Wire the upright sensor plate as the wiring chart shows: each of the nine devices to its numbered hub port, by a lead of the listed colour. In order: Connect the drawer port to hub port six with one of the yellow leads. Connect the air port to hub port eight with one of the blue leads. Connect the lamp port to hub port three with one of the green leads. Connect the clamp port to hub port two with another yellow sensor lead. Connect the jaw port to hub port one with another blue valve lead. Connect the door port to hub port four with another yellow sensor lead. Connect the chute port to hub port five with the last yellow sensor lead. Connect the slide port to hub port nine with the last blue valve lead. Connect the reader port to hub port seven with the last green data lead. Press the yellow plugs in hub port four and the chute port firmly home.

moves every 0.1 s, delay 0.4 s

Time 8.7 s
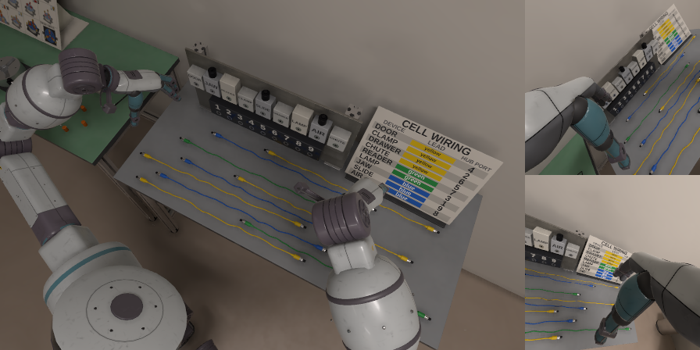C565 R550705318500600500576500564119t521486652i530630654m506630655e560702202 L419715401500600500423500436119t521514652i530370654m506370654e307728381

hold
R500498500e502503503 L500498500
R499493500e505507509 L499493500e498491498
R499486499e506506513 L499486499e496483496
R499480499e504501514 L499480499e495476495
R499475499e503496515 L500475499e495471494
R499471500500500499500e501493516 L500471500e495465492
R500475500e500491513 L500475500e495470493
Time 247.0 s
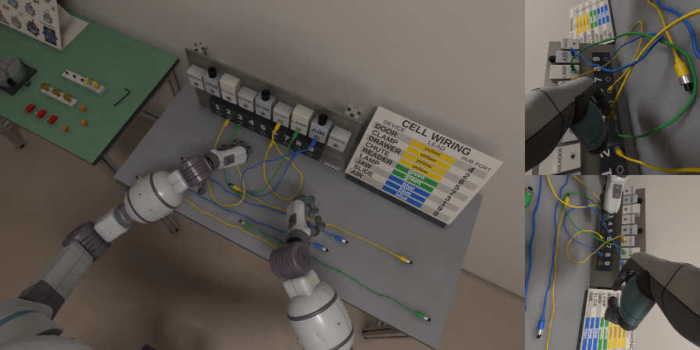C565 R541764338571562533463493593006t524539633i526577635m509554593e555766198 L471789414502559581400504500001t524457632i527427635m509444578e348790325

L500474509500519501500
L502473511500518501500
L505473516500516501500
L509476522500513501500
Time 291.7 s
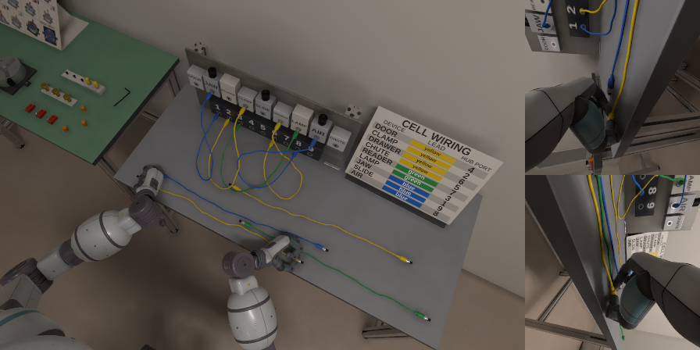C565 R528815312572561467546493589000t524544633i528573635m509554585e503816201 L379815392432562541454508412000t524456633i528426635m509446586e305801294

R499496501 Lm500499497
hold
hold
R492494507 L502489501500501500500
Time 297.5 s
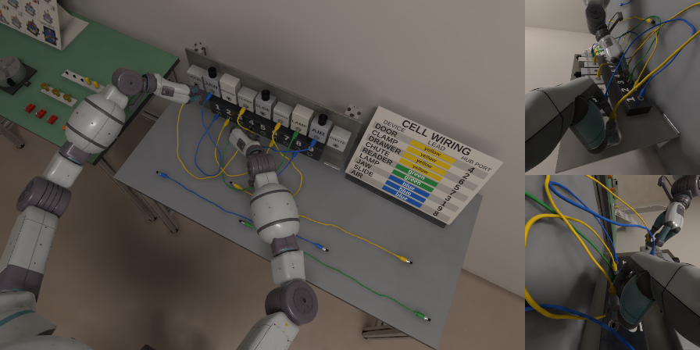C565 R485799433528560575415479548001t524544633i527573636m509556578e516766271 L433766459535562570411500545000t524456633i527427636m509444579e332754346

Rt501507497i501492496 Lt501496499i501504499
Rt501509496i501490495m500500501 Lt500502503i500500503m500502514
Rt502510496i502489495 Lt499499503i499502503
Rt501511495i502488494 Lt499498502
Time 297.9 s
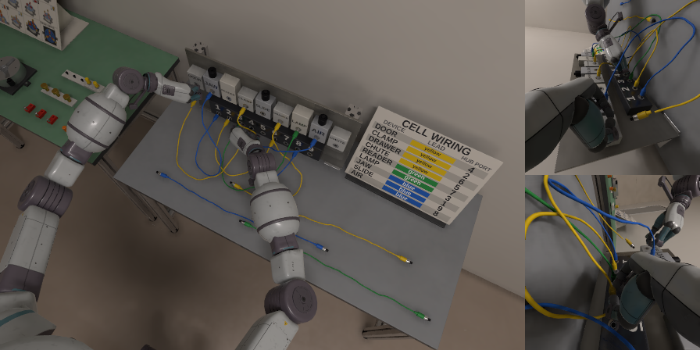C565 R485799434528560575415479548001t524544633i527573636m509556578e516765272 L433766460535562570411500545000t525451631i528432633m509444579e333754346

R500500500 Lt500498499i500502499
Lt501494497i501507496m500500497
Rt502512495 Lt502490495i502510494m500501496
Lm500500496
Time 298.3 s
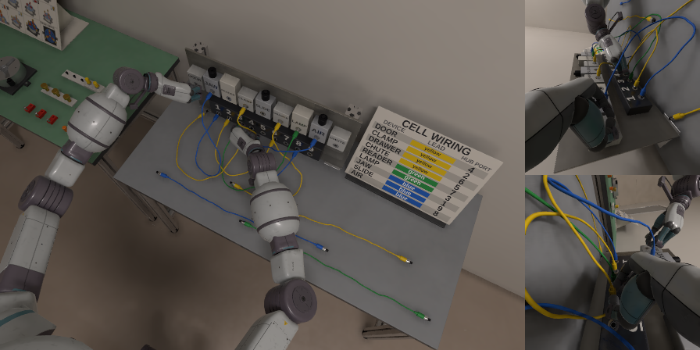C565 R485799434528560575415479548001t524544633i527573636m509556579e516765272 L434766460535562570411500545000t525451633i528433636m509446590e333754346

Lt501492495i502508495m500500496
R501501501t501509496i502490495m500500499 Lt501495497i501505497m500500496
R501501503t501507497i501492496 Lt500500499i500501499m500500496
R502502504t501508496i502491495 Li500501499m500500496
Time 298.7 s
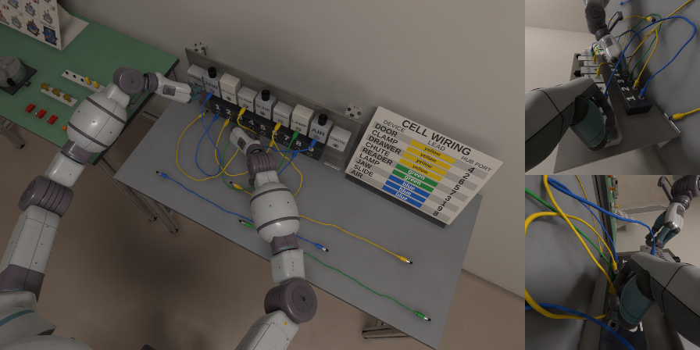C565 R485799434528560575415479548000t524544633i527573636m509556579e516765272 L434766460535562570411500545000t524450633i528435635m509446590e333754346

Rt501510496i502489495 Lm500499498
R502502503t502512495i503488494 Lm500499500
Rt502514494i503486493 Li500501499
R502502503t502516493i502485492 Lm500500502
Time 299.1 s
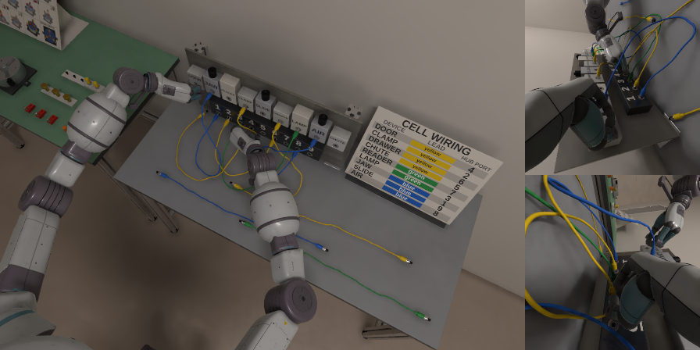C565 R485799434528560575415479548001t524544633i527573636m509556578e516765272 L434766460535562570411500545000t524450633i528435635m509446585e333754346

Rt502516492i502484491
R502501504
R503501505
R503502506
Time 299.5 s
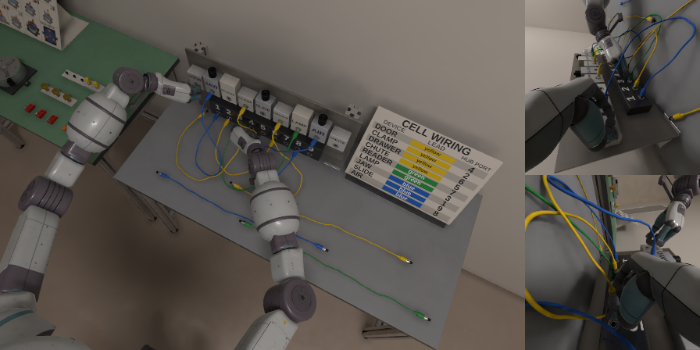C565 R485799435528560575415479548000t524544633i528573635m509556578e515765273 L434766460535562570411500545000t524451633i528434635m509445583e333754346

R503502507
R504502508
R505502509
R505502510
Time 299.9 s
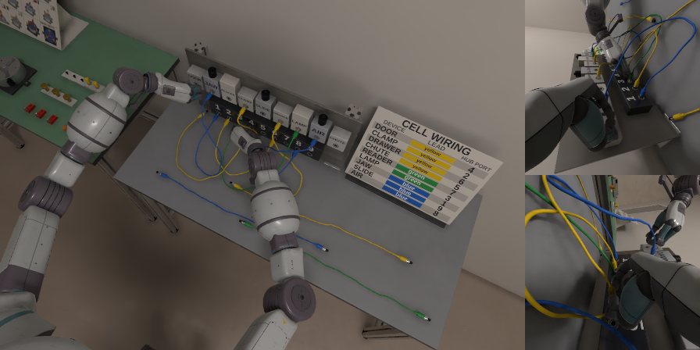C565 R486799435528560575415479548000t525544633i531572635m509556578e515764273 L434766460535562570411500545000t524451633i528434635m509446585e333754346

hold
R503503506
hold
hold
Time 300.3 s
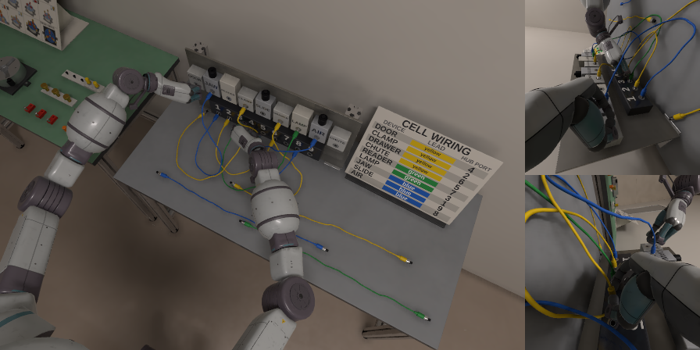C565 R487799437528560575415479548000t525544633i531572635m509556578e514763274 L433766460535562570411500545000t524451633i528434635m509446585e333754346

R501502501
R498501497
R498501497
hold
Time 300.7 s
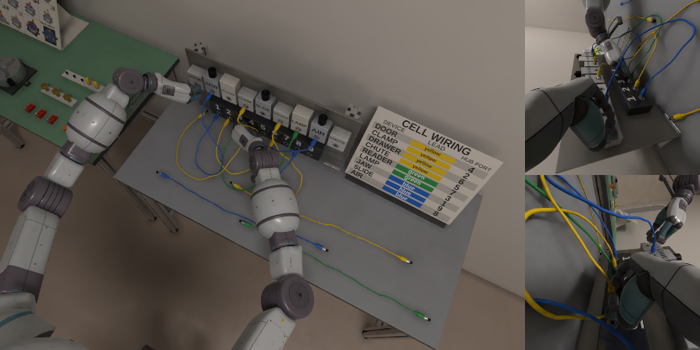C565 R487799437528560575415479548000t525543632i531572634m509556578e514763275 L433766460535562570411500545000t524451633i528434635m509446585e333754346

hold
R499500500i499485492m500500501
R500499499t502511494i498488494m500499504 Lt500502500i500498500m500500502
R497493492t501502498i498497498m500499507 L499498497t500507500i499492500m500499504
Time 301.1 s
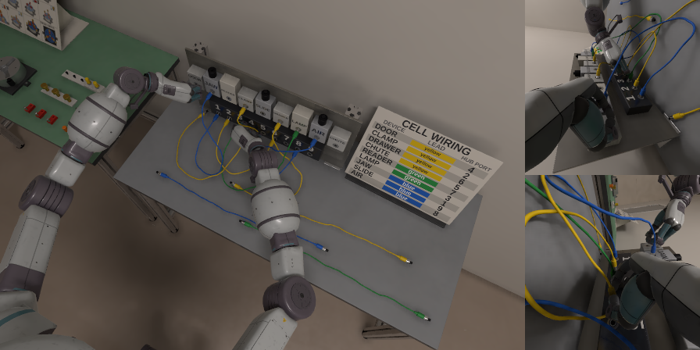C565 R486799436528560575415479548000t524544633i531572635m509556578e515764274 L434766460535562570411500545000t524451633i528434635m509446585e333754346

R493487482t501496500i499504500m500499512 L497495494t500511501i499488500m500499505
R487481469t501495500i499505499m500498510 L495492490m500500506
R483480462i499506501m499500507 L494491487
R480480460500502501500 L493492487t500501500
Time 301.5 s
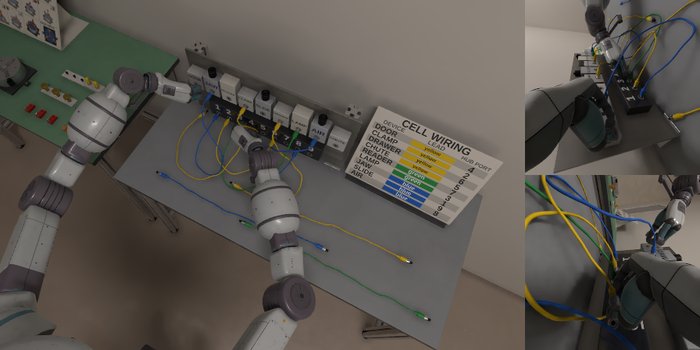C565 R486798435528560575415479548000t523544633i527572636m509555582e516764273 L433766460535562570411500545000t524453633i528431635m509445587e332754346

R477484459499505500500 L492493486
R478485457499507500500m500500501 L491494484i500501500
R482485455499509500500 L489494482
R494487453499511500500 L489496480
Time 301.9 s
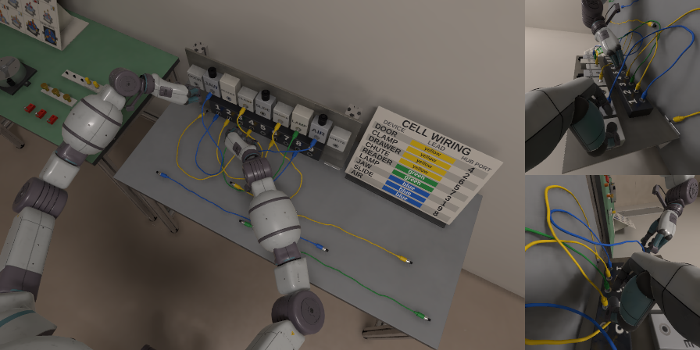C565 R481791423528560575415479549006t524539633i526577635m508554592e521769265 L432763456535562570410500545008t524462633i527422635m509445592e329754345

R508491453499512499500 L489497480
R523495458499512499500 L489501480500501500500
R534499464499512499500 L489504480499502500500
R542502470498512500500 L489509482499503499500e480502490
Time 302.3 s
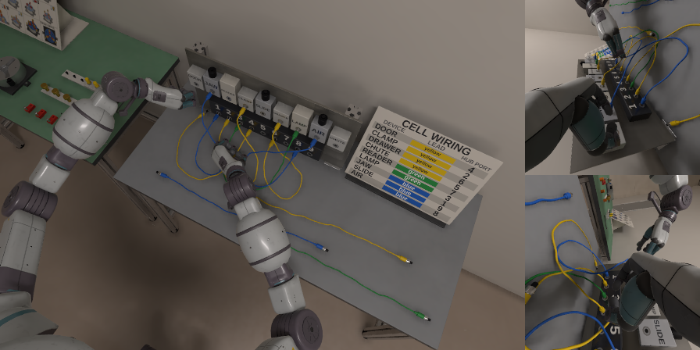C565 R473784402537561570422479559007t524539633i527578636m508554593e520784251 L427760448535562570410500544007t524461633i527422635m509446593e319755341

R544503474498512500500 L490512484500504499500
R545503476498513499500 L491517488500504499500
R546505476498513499500 L493520491499504499500
R546504476498513499500 L495523495499504499500
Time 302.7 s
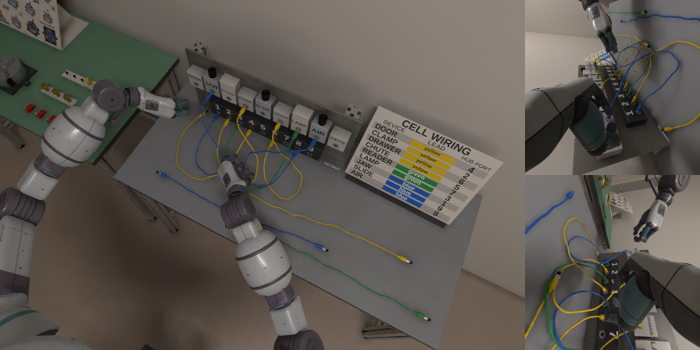C565 R486783385548562562433481571007t524539633i527578636m508554593e524790237 L422762439537562569411500546007t524461633i527423635m509445593e310756337

R547504476498514499500 L496525498499504500500
R546503476499514499500 L497524500499504500500
R545504476499514499500e509500480 L498524502499504500500
R545504476498514499500e509499481 L499524503500504499500
